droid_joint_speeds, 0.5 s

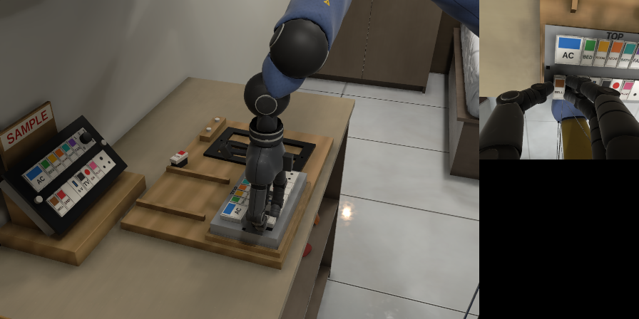R joints 126 5 -115 102 -64 30 -76, 682 129 87, 1 -3 -100, -16 -99 3, 17, tips 0 -20 176, 15 19 178, -15 19 178. Torso joints 467. Base. Camera 587 876 697, 16 -83 -54, -98 -18 -1

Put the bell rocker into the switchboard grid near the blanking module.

[0.01, 0.00, 0.01, 0.00, -0.01, 0.01, -0.01, 0.85, 0.000, -0.018, 0.005, 0.000, 0.016, 0.004, 0.000, 0.016, 0.004, 0.000, 0.000, 0.000, 0.000]
